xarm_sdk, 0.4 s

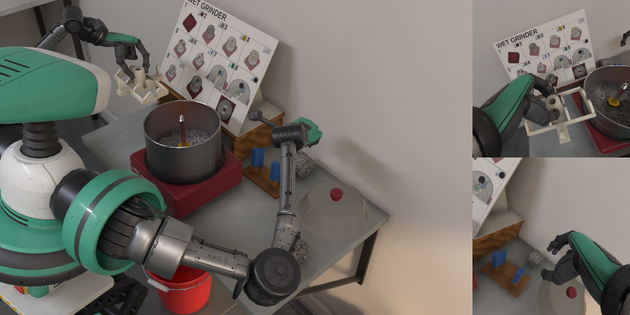R 628 -264 184, 24 22 -95, 97 2 25, 43, tips 15 18 124, 23 76 126, 7 75 125, -10 40 66, -22 39 60. L 527 205 291, 1 -37 -93, -98 17 -8, 25, tips 14 -24 124, 24 -64 125, 6 -64 125, -10 -43 56, -22 -42 50. Base. Camera -285 -747 1050, 60 45 -67, 60 -80 0
right.set_servo_cartesian([628.4, -263.7, 184.0, 165.5, -11.9, 94.0])
right.set_gripper_position(377)
right.move_thumb(15.3, 17.9, 124.3)
right.move_index(23.4, 75.6, 125.8)
right.move_middle(6.8, 75.3, 125.3)
right.move_ring(-10.2, 40.2, 65.8)
right.move_little(-21.6, 38.7, 59.6)
left.set_servo_cartesian([526.5, 204.7, 291.1, -175.0, -21.4, -101.8])
left.set_gripper_position(225)
left.move_thumb(14.1, -23.6, 124.2)
left.move_index(24.2, -63.8, 124.9)
left.move_middle(6.4, -64.3, 125.1)
left.move_ring(-9.8, -42.7, 55.7)
left.move_little(-21.8, -41.6, 50.4)
base.move(0.0, 0.0, 0.0)

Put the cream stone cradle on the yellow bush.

right.set_servo_cartesian([628.3, -263.8, 184.1, 165.5, -11.9, 94.0])
right.set_gripper_position(379)
right.move_thumb(15.2, 17.5, 124.3)
right.move_index(23.4, 75.7, 125.9)
right.move_ring(-10.3, 40.2, 65.8)
right.move_little(-21.4, 38.6, 59.6)
left.set_servo_cartesian([507.6, 114.6, 338.1, -175.0, -21.4, -101.8])
left.set_gripper_position(95)
left.move_thumb(16.5, -44.9, 118.5)
left.move_index(22.4, -53.3, 121.4)
left.move_middle(5.9, -55.1, 121.6)
left.move_ring(-10.2, -42.4, 56.0)
left.move_little(-21.4, -41.3, 50.6)
base.move(0.0, -0.1, 0.0)
